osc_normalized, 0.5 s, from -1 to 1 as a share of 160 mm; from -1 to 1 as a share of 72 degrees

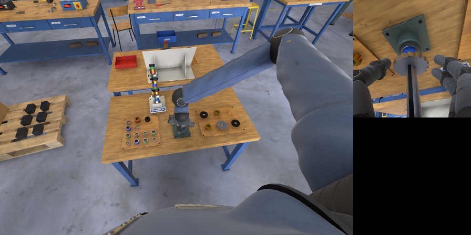R 695 -153 110, 43 -10 -90, 40 91 9, 86, tips 0 -55 177, 15 54 178, -15 53 178. Base. Head -11 52. Camera 132 -20 930, 60 -11 -79, -18 -98 0

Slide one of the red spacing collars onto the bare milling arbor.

[-0.144, 0.557, -0.030, 0.044, 0.116, -0.146, 0.19, 0.000, 0.095, -0.060, 0.000, -0.095, -0.056, 0.000, -0.102, -0.069, 0.000, 0.000, 0.000, 0.000, 0.000]
